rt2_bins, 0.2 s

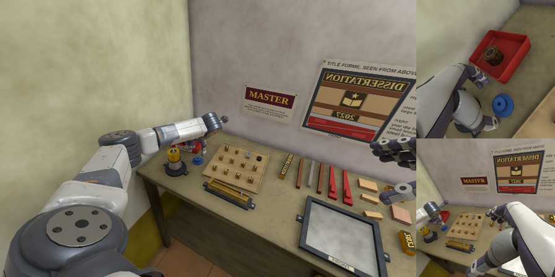R 459 -3 414, -13 73 -67, 97 23 6, 96, tips 15 -12 123, 21 106 124, 4 106 125, -13 107 122, -28 104 102. L 570 559 71, 0 0 -100, -5 -100 0, 63, tips 15 -8 124, 24 -86 125, 6 -86 125, -10 -40 66, -21 -39 60. Camera 114 60 627, 59 55 -59, 68 -73 0

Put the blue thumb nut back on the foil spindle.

0 128 128 128 128 128 128 0 128 128 128 128 128 128 128 128 128 128 128 128 128 128 128 128 128 121 128 128 128 113 128 124 128 128 133 128 128 133 128 128 128 128 128 128 128
